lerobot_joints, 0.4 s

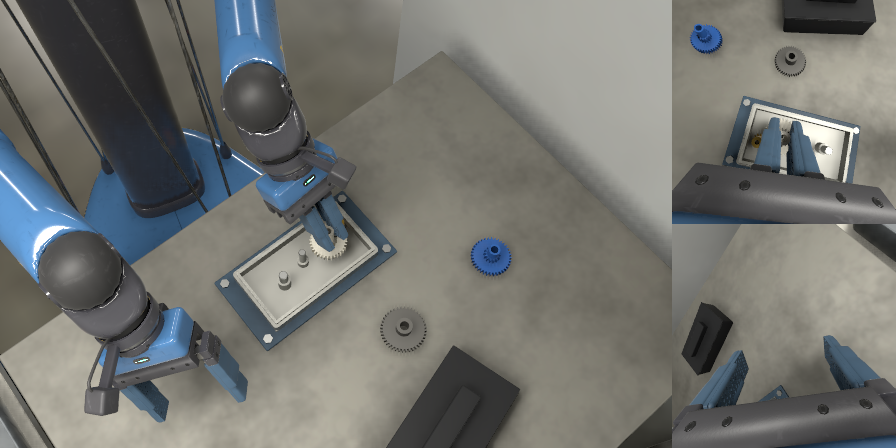R joints -22 5 101 0 -73 -139, 548 -27 123, 50 21 -84, -23 -91 -36, 94. L joints -15 -20 120 -18 -75 -145, 411 197 93, 49 18 -86, 34 -94 -1, 14. Torso joints 814. Base. Camera 762 52 981, -37 16 -91, 40 92 0
{"right_j1.pos": -21.8, "right_j2.pos": 5.0, "right_j3.pos": 101.0, "right_j4.pos": 0.3, "right_j5.pos": -73.1, "right_j6.pos": -139.3, "right_grip.pos": 100, "left_j1.pos": -14.9, "left_j2.pos": -19.9, "left_j3.pos": 120.1, "left_j4.pos": -18.1, "left_j5.pos": -74.6, "left_j6.pos": -144.5, "left_grip.pos": 14, "t1.pos": 813.8, "forward.pos": 0.0, "left.pos": 0.0, "turn_left.pos": 0.0}

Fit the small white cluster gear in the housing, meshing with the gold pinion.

{"right_j1.pos": -21.8, "right_j2.pos": 5.0, "right_j3.pos": 101.0, "right_j4.pos": 0.4, "right_j5.pos": -73.1, "right_j6.pos": -139.3, "right_grip.pos": 100, "left_j1.pos": -14.9, "left_j2.pos": -19.9, "left_j3.pos": 118.4, "left_j4.pos": -18.3, "left_j5.pos": -73.0, "left_j6.pos": -143.9, "left_grip.pos": 0, "t1.pos": 813.8, "forward.pos": 0.0, "left.pos": 0.1, "turn_left.pos": 0.0}
